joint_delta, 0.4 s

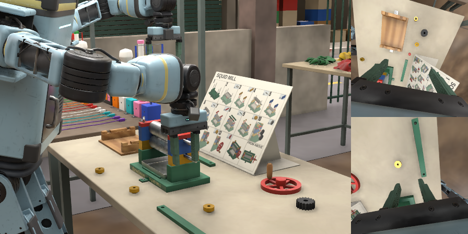R joints 88 50 -89 104 -102 83 115, 454 -261 140, 2 -2 -100, -87 -49 -1, 45. L joints 131 68 -112 113 103 -92 -18, 398 360 320, 0 0 -100, 88 48 -1, 106. Torso joints 503. Base. Camera 421 -1522 544, 1 97 -23, 100 -1 -2

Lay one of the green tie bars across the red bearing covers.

R445579489439498424369500 L499499499499500501500500 B500500500
